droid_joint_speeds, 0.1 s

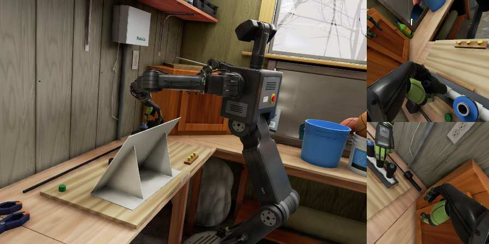R joints 87 57 -75 105 82 -67 15, 518 -206 331, 0 0 -100, 83 56 0, 35, tips 15 22 124, 24 72 126, 6 72 126, -10 40 66, -22 39 60. L joints 85 38 -100 72 127 -68 -84, 508 156 174, 2 1 -100, 30 96 1, 45, tips 14 -17 124, 24 -77 125, 6 -77 125, -10 -42 56, -22 -42 51. Torso joints 458. Base. Camera -573 1315 584, 58 -78 -24, -78 -62 12

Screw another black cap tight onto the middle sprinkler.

[0.00, 0.00, 0.00, 0.01, 0.00, 0.00, 0.01, 0.64, 0.000, 0.000, 0.000, 0.000, 0.000, 0.000, 0.000, 0.000, 0.000, 0.000, 0.000, 0.000, 0.000, 0.000, 0.000, -0.08, -0.77, 0.13, -1.05, -0.24, -1.45, -1.83, 0.68, 0.000, 0.000, 0.000, 0.000, 0.000, 0.000, 0.000, 0.000, 0.000, 0.000, 0.000, 0.000, 0.000, 0.000, 0.000, -0.001, 0.000, 0.000, 0.00]
